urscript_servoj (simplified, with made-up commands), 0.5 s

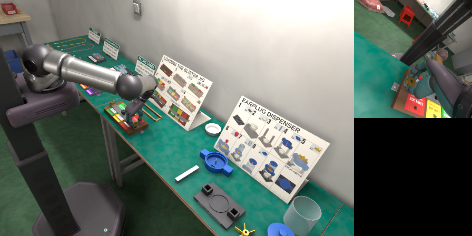R joints 53 99 63 88 104 -92 38, 397 -84 852, 0 -1 -100, -100 4 0, 20, tips 15 28 124, 24 63 126, 6 61 125, -10 43 56, -22 41 51. Torso joints 860. Base. Camera -114 -956 1683, 54 57 -62, 76 -65 5
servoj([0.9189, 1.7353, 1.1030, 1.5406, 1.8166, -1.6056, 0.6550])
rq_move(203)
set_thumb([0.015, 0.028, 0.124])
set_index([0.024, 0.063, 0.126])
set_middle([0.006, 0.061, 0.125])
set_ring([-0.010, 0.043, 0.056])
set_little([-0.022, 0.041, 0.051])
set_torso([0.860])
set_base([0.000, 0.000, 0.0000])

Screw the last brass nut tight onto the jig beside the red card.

servoj([1.0787, 1.7847, 1.1598, 1.5243, 1.9431, -1.4773, 0.9969])
rq_move(242)
set_thumb([0.018, 0.041, 0.120])
set_index([0.022, 0.054, 0.122])
set_middle([0.006, 0.056, 0.123])
set_ring([-0.010, 0.043, 0.055])
set_little([-0.021, 0.041, 0.051])
